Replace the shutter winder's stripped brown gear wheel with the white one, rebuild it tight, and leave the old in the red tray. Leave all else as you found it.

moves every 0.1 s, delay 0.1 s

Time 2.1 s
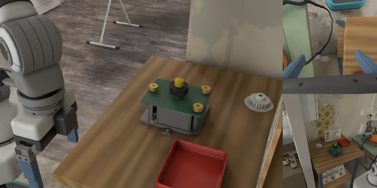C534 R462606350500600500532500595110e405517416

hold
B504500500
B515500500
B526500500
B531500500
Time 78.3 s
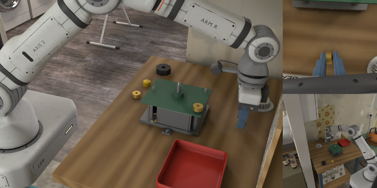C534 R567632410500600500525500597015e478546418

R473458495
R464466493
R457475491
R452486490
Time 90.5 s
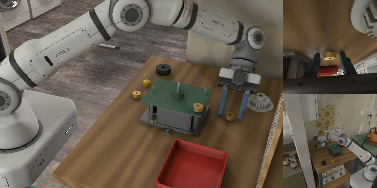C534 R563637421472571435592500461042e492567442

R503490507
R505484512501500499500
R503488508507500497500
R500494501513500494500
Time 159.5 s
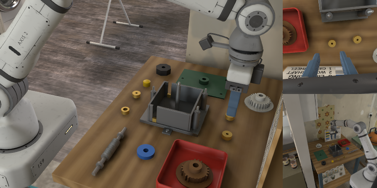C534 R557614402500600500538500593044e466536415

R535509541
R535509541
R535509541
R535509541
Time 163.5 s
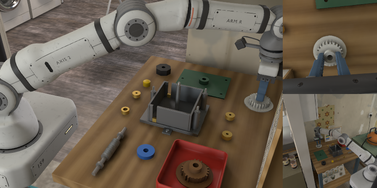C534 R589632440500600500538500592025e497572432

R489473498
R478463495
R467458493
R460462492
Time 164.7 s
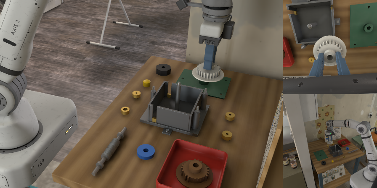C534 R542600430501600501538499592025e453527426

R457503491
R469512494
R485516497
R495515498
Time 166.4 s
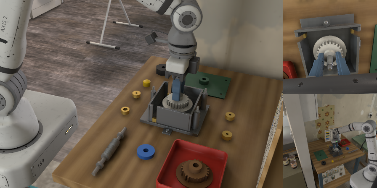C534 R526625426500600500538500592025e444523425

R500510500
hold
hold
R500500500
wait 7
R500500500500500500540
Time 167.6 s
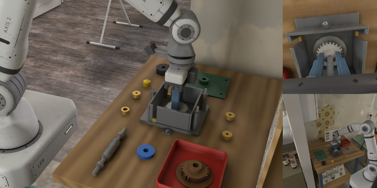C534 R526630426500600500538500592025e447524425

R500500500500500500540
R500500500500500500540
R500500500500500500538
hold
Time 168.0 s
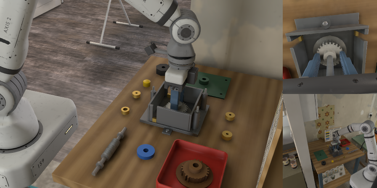C534 R526630426500600500538500592047e447524425

hold
hold
hold
R500495500
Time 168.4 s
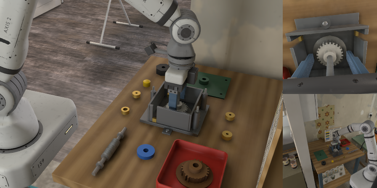C534 R526630426500600500538500592072e447524425

R500481500
R500464500
R499452501
R497450498
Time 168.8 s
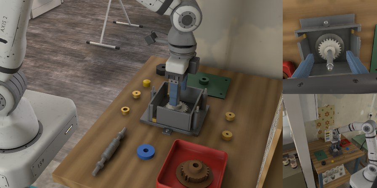C534 R526620426500600500538500592072e443522425

R484461486
R470475474
R460490467
R458502465
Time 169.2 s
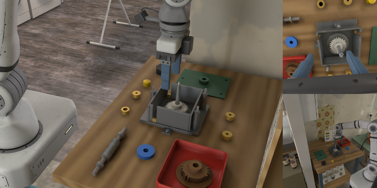C534 R517606419500600501538499592072e431519424

R458511464
R458516464
R459520466
R461524467
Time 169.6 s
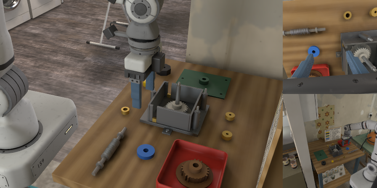C534 R500611404501600501538499592072e418516422

R463529468
R466532471
R474532478
R483528486
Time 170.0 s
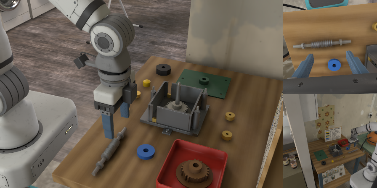C534 R485623391500600501538499592072e412516422

R492517493
R497506498
hold
hold
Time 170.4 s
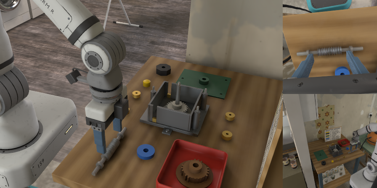C534 R482629389500600500538500592072e414516421

R500511499
R500521499500499500500
R501518500
hold
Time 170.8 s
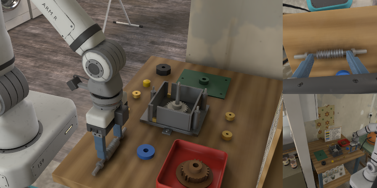C534 R482635388500600500538500593072e417516419

hold
R500500500
R500500500500500500460
R500500500500500500460
R500500500500500500460
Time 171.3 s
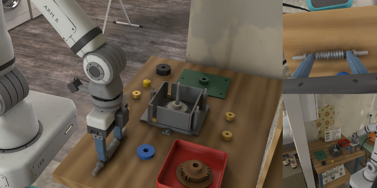C534 R482635389500600500537500593072e418516419

hold
R500500500500500500460
R500500500500500500490
R500500500500500500490
R500500500500500500490
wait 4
R500494500
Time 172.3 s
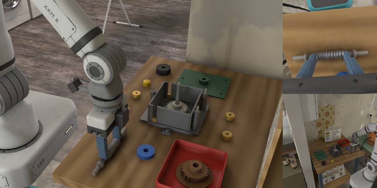C534 R482635389500600500537500593059e418516419

R500486500
R502471502
R505459505
R510453511
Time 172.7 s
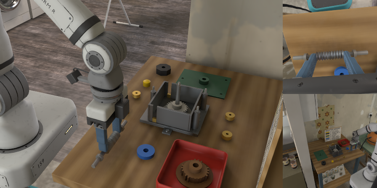C534 R482627389500600500537500593059e415516421

R514455517
R520461524
R525468530
R529476535
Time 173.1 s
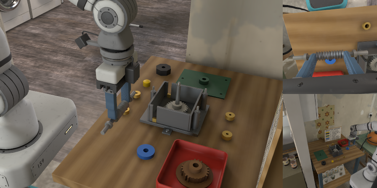C534 R489609397500600500538500593059e408516424

R531482537
R532488538
R532492539
R533496540
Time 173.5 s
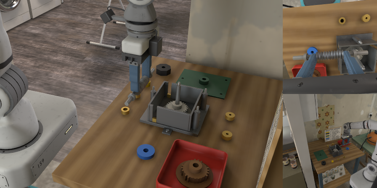C534 R502602413500600500537500593059e413516423

R532502539
R527516533
R520529525
R511535514500501499500
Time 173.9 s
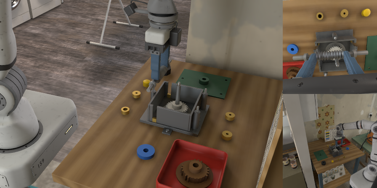C534 R514608429500600500537500593059e428518425

R504535505
R500526500
R500517499
R499512499
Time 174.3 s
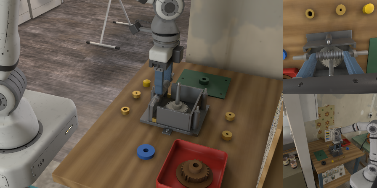C534 R516618430500600500538500592059e432519426

R499510499
R500506500
hold
hold
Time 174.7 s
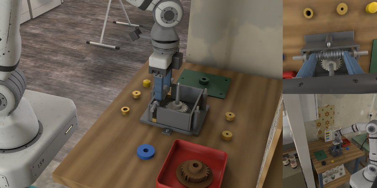C534 R516622430500600500538500592059e434519426

hold
R499512499
R499523499
R500524500
R500515501
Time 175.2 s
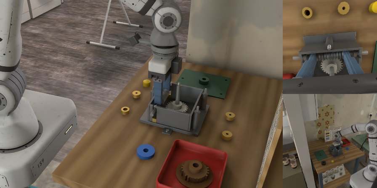C534 R515627430500600500538500592059e436520426

R500506500
hold
hold
R499500500
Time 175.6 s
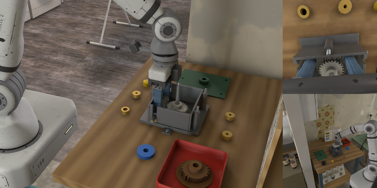C534 R516631430501600500538500592059e439521426

R500501500
hold
R500501500
hold
hold
R500499500
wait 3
R500500500500500500513
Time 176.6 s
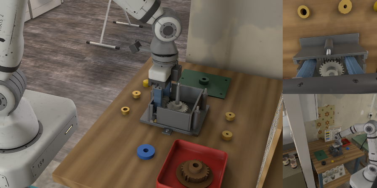C534 R516631430500600500538500592059e439521426

hold
hold
hold
R500493500
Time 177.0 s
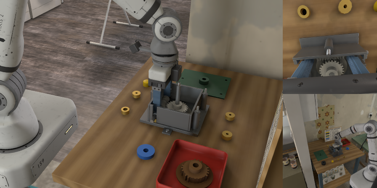C534 R516631430500600500538500592072e439521426

R500477500
R500460500
R499449500
R498450493
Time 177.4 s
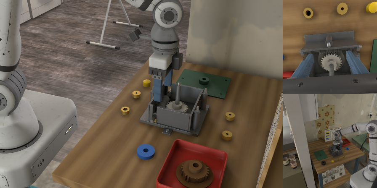C534 R516620430501600500538500592072e434519426

R493462476
R488479458
R485495448
R484507446
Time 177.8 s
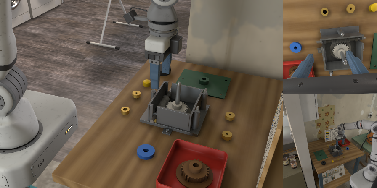C534 R512606418501600500538500592072e425517424

R484517447
R485526450
R487536456
R489541465
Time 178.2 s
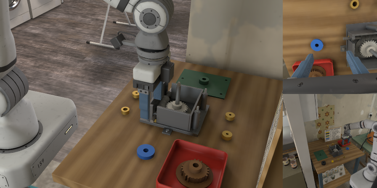C534 R506614397500600500538499592072e424517420

R493541477
R496533487
R498518495
hold
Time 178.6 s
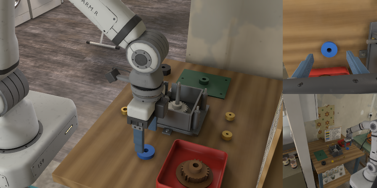C534 R503629388500600500538500592072e431519415

hold
hold
R501512500500499500488
R500522500
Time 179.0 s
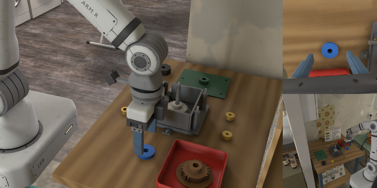C534 R503630388500600500538500592072e431519415

R501523500
R500517500
R500509500
hold
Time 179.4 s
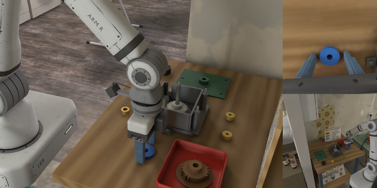C534 R503639388500600500537500593060e437521413

hold
hold
R500500500500500500460
R500500500500500500460
R499500500500500500460
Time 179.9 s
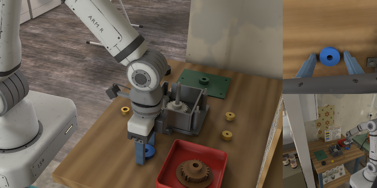C534 R503639388500600500537500593059e437521413

R500500500500500500460
R500499500500500500460
R500499500500500500490
R500500500500500500490
R500500500500500500490
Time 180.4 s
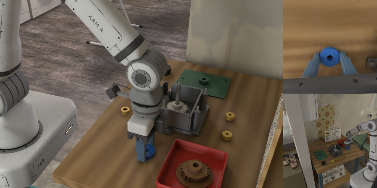C534 R503639388500600500537500593043e437521413

hold
hold
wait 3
R500494500
R500486501
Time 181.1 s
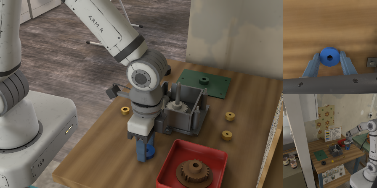C534 R503639388500600500537500593043e436521413

R501472504
R505460507
R510456516
R515459525
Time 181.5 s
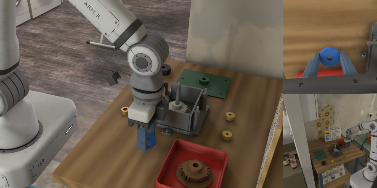C534 R504628389501600500537500593043e431519416

R519463531
R521467534
R522473538
R524478541
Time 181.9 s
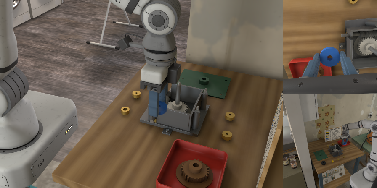C534 R511612401500600499537501593043e428518420

R525485543
R525492542
R521503536
R516512526
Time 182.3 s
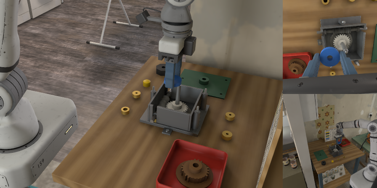C534 R521605419500600499538501593043e433519423

R508516514
R502515505
R500514500
R500513499
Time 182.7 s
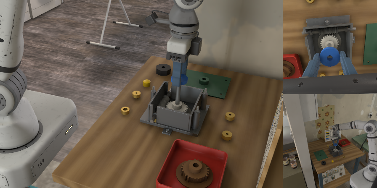C534 R526611426500600500538500593043e438521425

R500508499
hold
hold
R500500500
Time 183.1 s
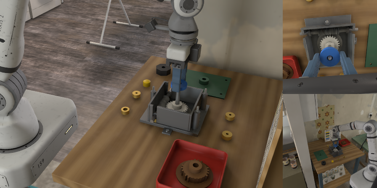C534 R526614426500600500537500593043e440521425

R500502500
R500512500
R500524500
R500529500
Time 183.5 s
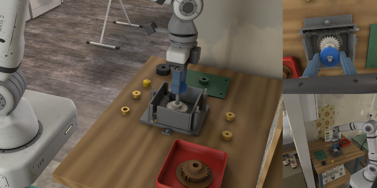C534 R526617426500600500537500593043e440521425

R499527500
R499520500
R500513500
R500506500
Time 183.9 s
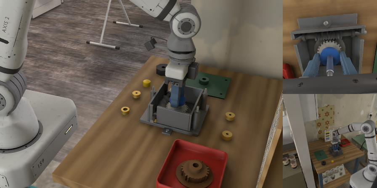C534 R526628426500600500537500593043e445523425

hold
hold
R500501500500500500517
hold
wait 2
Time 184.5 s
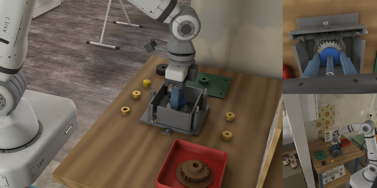C534 R526628426500600500537500593043e446523425

hold
hold
R500491500
R500476500
